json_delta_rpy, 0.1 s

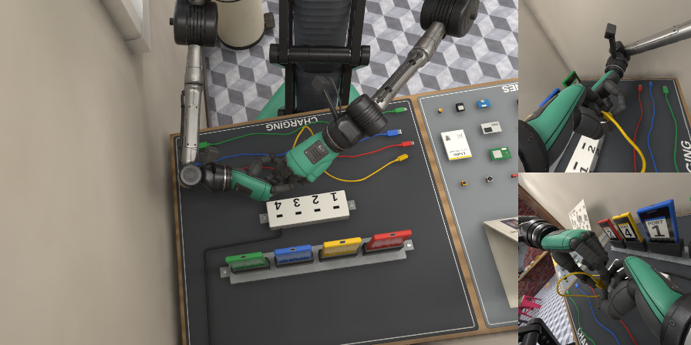R 420 -55 118, -68 65 -33, 71 69 -11, 5, tips 17 33 106, 19 60 107, 7 45 64, -10 43 56, -22 42 51. L 425 -55 141, -12 -37 -92, -73 66 -17, 13, tips 15 -27 125, 15 -66 126, 6 -44 74, -10 -40 66, -22 -39 59. Base. Camera 771 2 1021, -34 -13 -93, -10 99 -10

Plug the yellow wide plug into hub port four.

{"right": {"grip": 0.00}}
